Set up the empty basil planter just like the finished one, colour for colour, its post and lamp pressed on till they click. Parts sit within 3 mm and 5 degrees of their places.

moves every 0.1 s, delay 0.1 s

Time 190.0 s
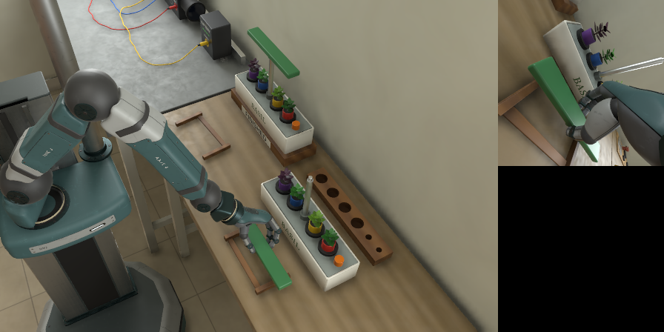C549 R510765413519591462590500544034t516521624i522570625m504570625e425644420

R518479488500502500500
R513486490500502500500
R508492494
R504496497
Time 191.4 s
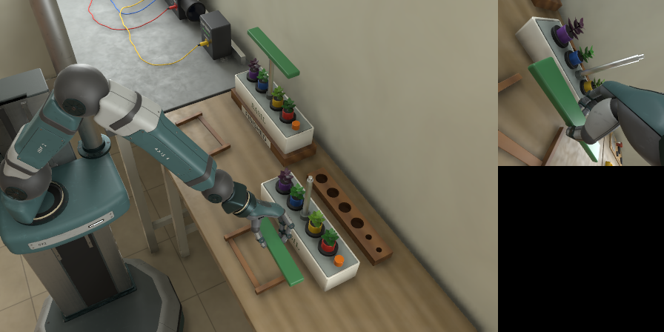C549 R513757416518591462591500542034t516521624i522570625m504570625e418643429

B453500500
B464500500
R501500498 B480500500
hold
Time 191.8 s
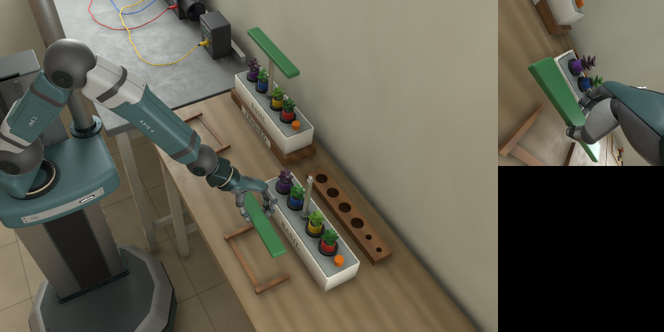C549 R504757433518590461591500542034t516521624i522570625m504570625e411643443

hold
hold
hold
hold
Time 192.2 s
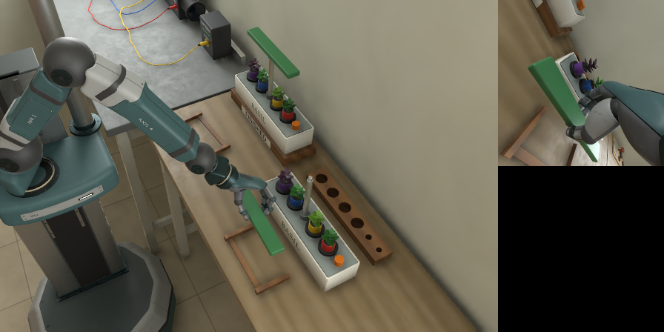C549 R505757432518591461591500542034t516521624i522570625m504570625e411643442

hold
hold
hold
R500488500
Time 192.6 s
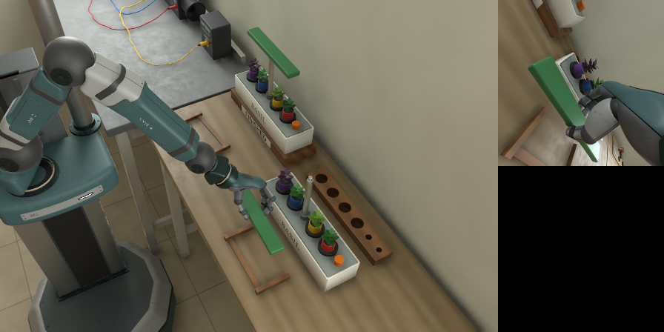C549 R505757432518591461591500542034t516521624i522570625m504570625e411643442

R501475500
R504461500
R507454501t505538485m501485495
R514450501500499500500
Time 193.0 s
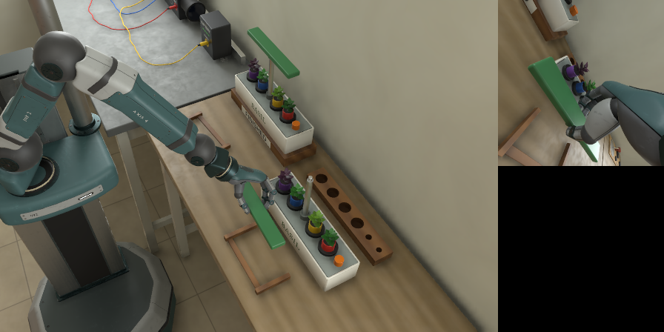C549 R507743433518591462591500542034t516521624i523570625m504570625e404638443

R519450502
R525453502500499500500
R531455502500499500500
R536460502500499500500
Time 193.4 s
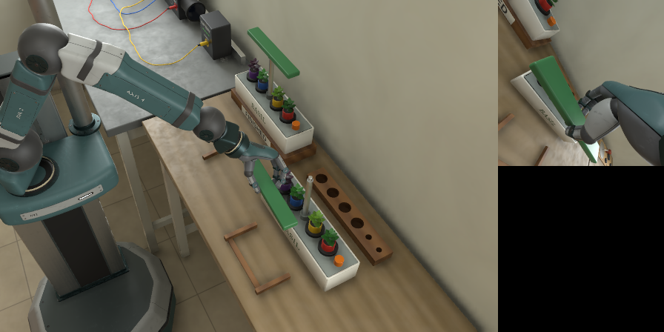C549 R515725433518590461590500543034t517522624i523570625m505570625e403637444

R539464503500499500500
R540470504499498500500
R538476504
R529489503
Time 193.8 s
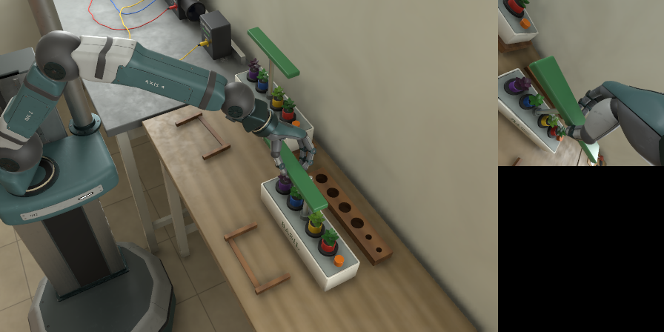C549 R533710435518590461589501545034t517522624i523570625m505570625e413644444

R518501501
R507505501500500499500
R502504500
hold
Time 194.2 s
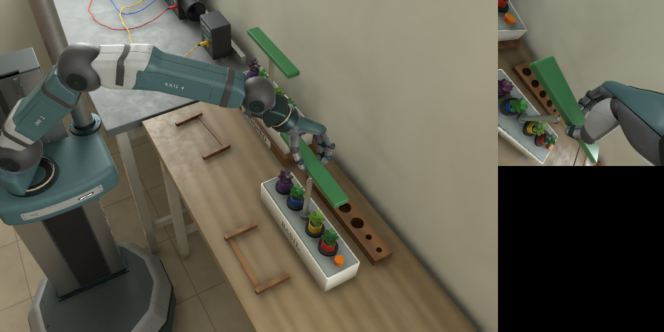C549 R538711435518590462589501545034t517522624i523570625m505570625e417648444

hold
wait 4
R499500500
hold
hold
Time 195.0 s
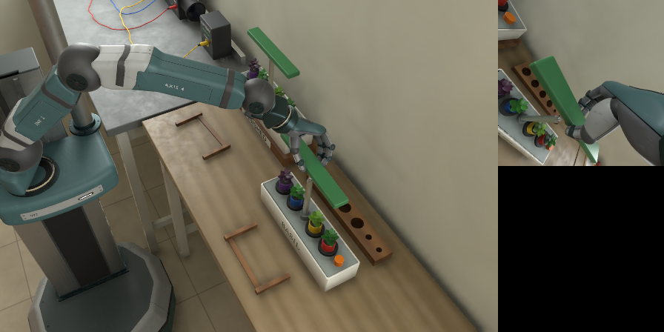C549 R538711435519590461589501545034t517522624i523570625m505570625e417648444

hold
R500505500
R500511500
R500513501t502538485i497475492
R500511500
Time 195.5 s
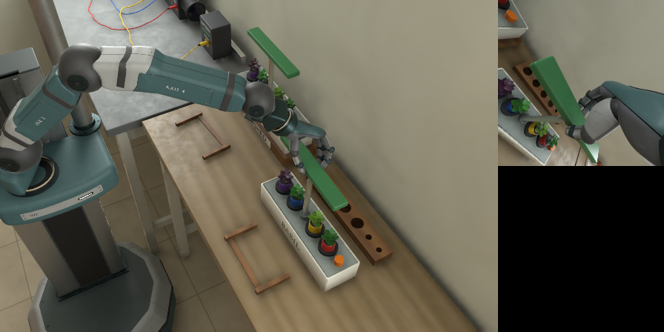C549 R538715435519590462589501545034t517522624i522570625m505570625e418648444

R500509500
R500507500
R500504500
hold
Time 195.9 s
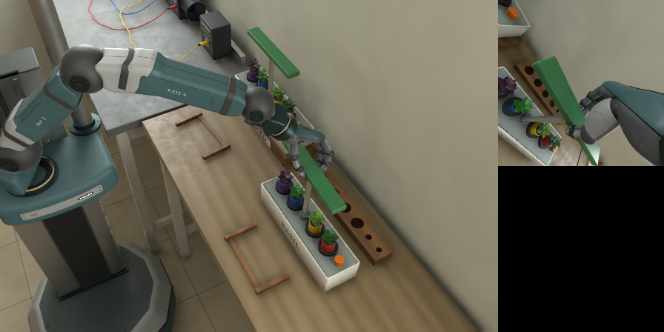C549 R538717435519590461589500545033t517522624i520570625m504570625e418649444

hold
R499496500
R499488500
R500478500
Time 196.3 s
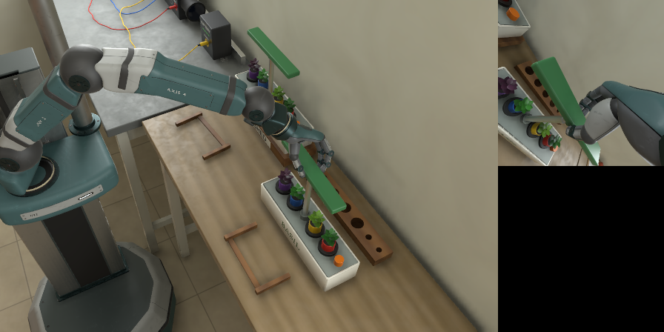C549 R538714435519590462589501545033t517522624i520570625m504570625e417648444

R500474500499499499500
R500486500
R500501500
R500508499t501537485
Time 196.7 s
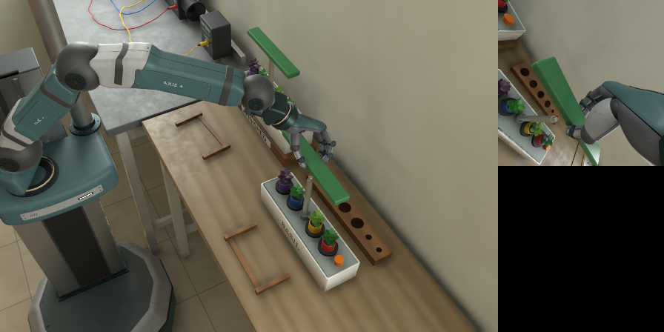C549 R538710435520590461589500546033t517522624i520570625m504570625e417647444

R500505499
hold
R499500500
hold
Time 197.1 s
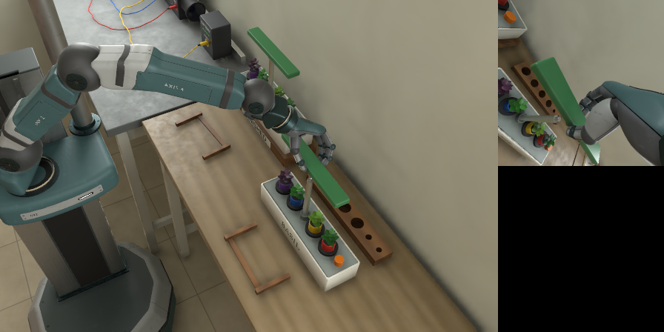C549 R538711435520590461589500546034t516522624i520570625m504570625e417648444

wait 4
R499506501501501501500
R499511501
R499513501501501501500
R499511501
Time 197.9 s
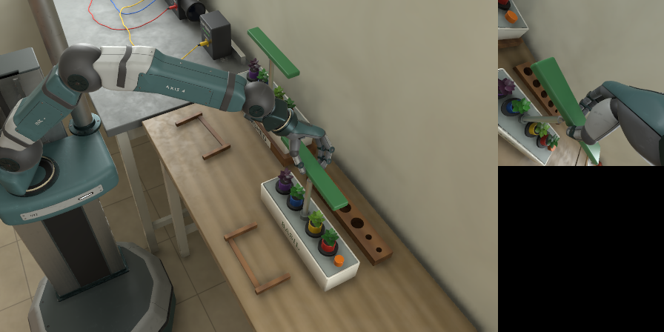C549 R538715436518591462589501545034t516522624i520570625m504570625e418648444

R500509500
R500507500
hold
hold
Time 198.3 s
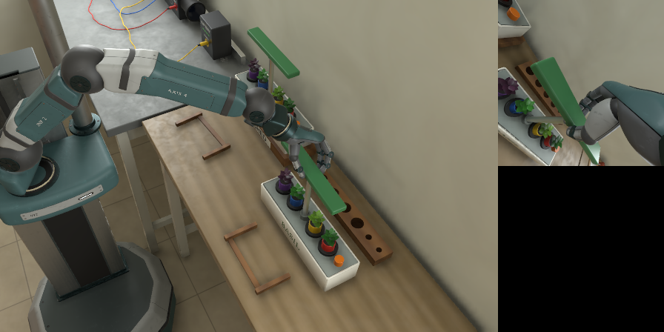C549 R538718436518591462589501545034t516522624i520570625m504570625e418649444

hold
hold
R500504500t502540484i500473490m500484494
R500507500t503542482i500472489m500483493
R499509500t503543482
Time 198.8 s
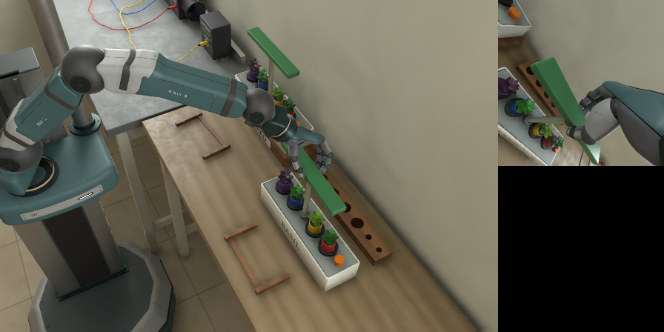C549 R538720436518591462589501545033t515522624i519570625m503570625e419649444

R499510500
R500513499500500501500
R500516499
Rt506543481i502472489m502484494
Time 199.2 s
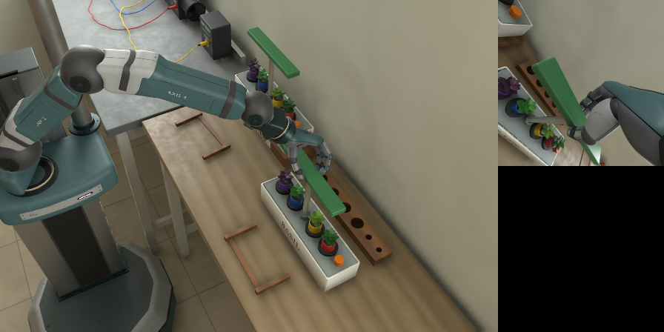C549 R538720436519590462589500545033t514522624i519570625m503570625e419649444

hold
hold
hold
R500511501
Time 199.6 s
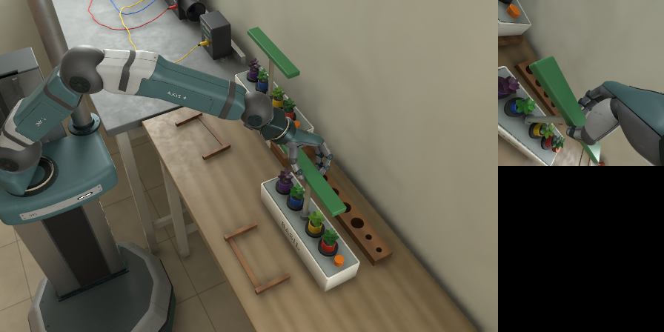C549 R538720435519590462590499544033t516522624i523570625m505570625e419649444

R500506501
R500501501
R499497501
R499497501
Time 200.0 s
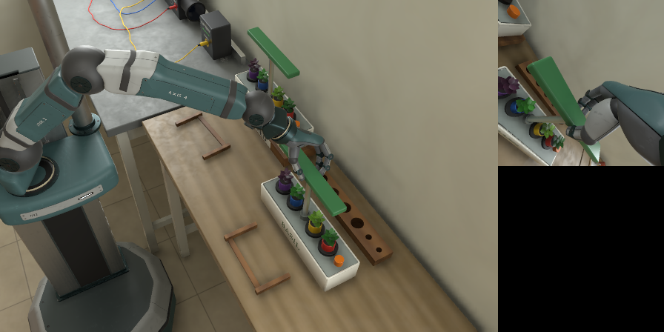C549 R538720435518591462590501545033t517521624i524569625m505570625e418649444

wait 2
Rt501524494i497485496m499492498
Rt500501500i500499500m500499500
R499498500t500498500i501502500m500502500
Rt500496500i501504500m501504500
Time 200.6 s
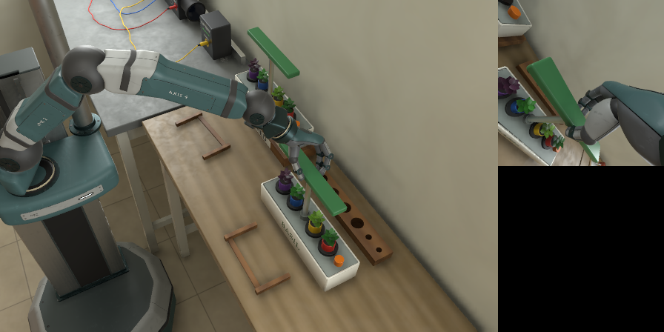C549 R538719435518591462589501545038t517519624i524572625m505572625e418649444

Rt500493500i500508500m500508500
Rt499495500i498508500m499508500
Rt499498500i498504500m499503500
Rt499501500i498500500
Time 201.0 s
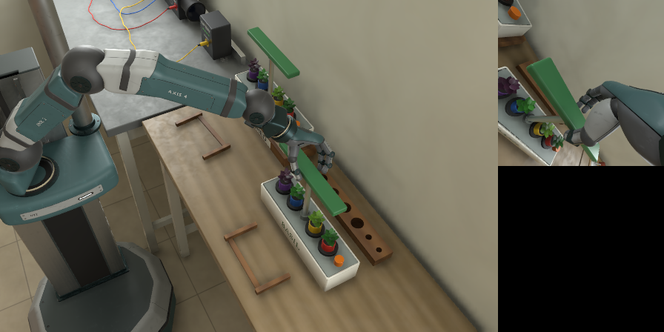C549 R538719435518591462589501545049t516515624i522578625m505578625e418649444

hold
Ri499499500
Rt499501500
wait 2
R500491500
R499483500t500499500i500501500m499501500
R498479500
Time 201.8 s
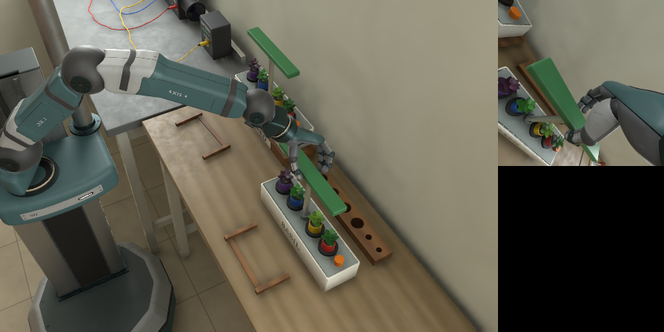C549 R538716435518591462589501545048t515515624i521578625m504578625e418648444

R495480500t500496500i500504500m500504500
R491483500
R486487501t500495500i500505500m500505500
R483491501
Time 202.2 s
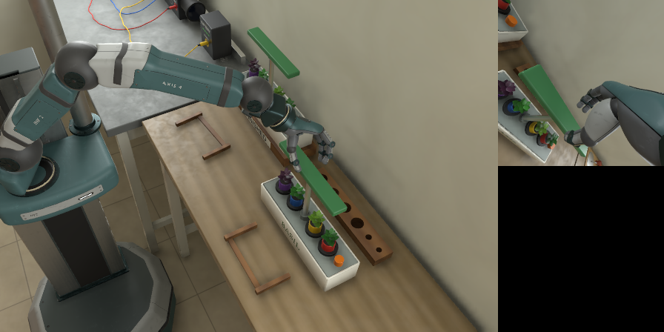C549 R534709436518591462589501545055t515512624i521582625m504582625e414645444

R481493501t500495500i500505500m500505500
R480494501
R478495501t500495500i500505500m500505500
R478496501
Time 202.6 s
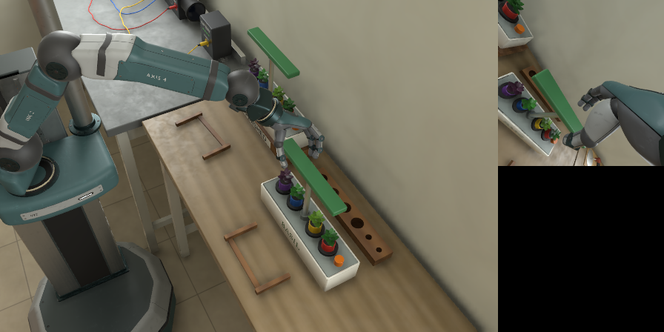C549 R527706436518591462589501545064t515508624i521586625m504587625e406639444

R477496501t500495500i500505500m500505500
R477496501
R477496501t500495500i500505500m500504500
R478497501m500503500
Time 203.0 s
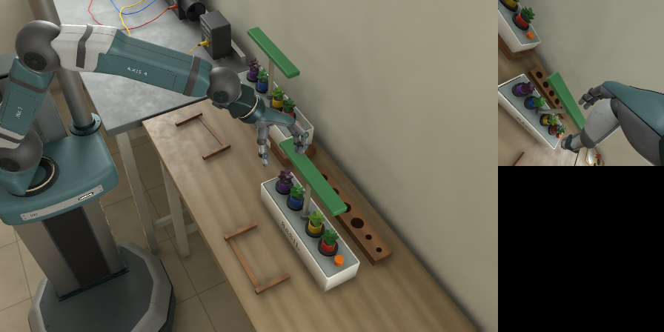C549 R516704437518591462589501545075t515502624i521592626m504592625e397634445

R481499501
R488499501
R494499500
R498500500
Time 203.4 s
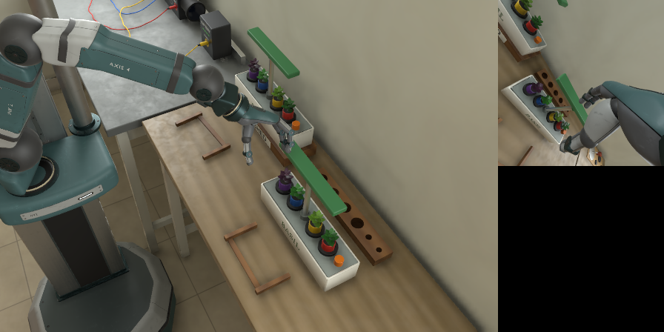C549 R511704437518591462589501545080t515500624i521594626m504594625e392632445

R499500500
hold
hold
hold
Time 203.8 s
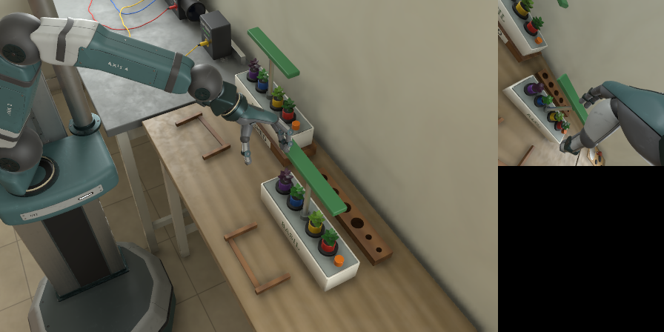C549 R511704437518591462589501545080t515500624i521594626m504594625e392632445

hold
hold
hold
hold
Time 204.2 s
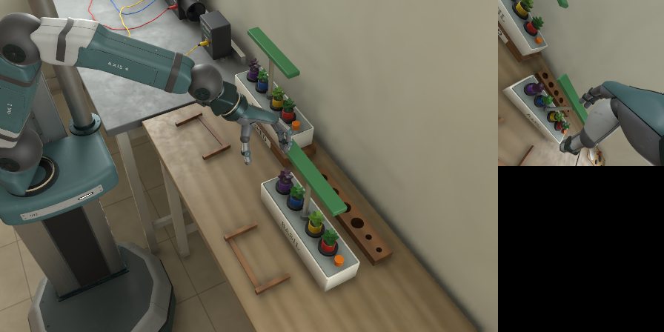C549 R511704437518591462589501545080t515500624i521594626m504594625e392632445

done
